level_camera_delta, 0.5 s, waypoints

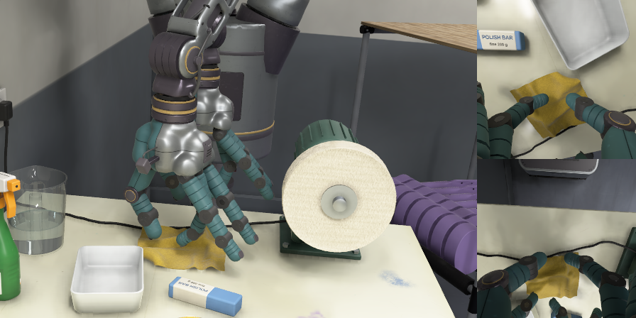R -58 525 1293, 1 100 -7, 100 -1 1, 35, tips 0 -35 231, 37 161 209, 0 28 233, -37 160 210. L -95 548 1124, 1 100 1, -93 0 37, 35, tips 0 34 231, 37 -155 215, 0 -29 232, -37 -157 213. Camera 1406, 2 33 95, 100 -8 0

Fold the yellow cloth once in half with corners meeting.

R499498521501504501510t500497501i500505496m500507502r500503497 L482531507499520502510t500503501i500491492m500494501r500494495
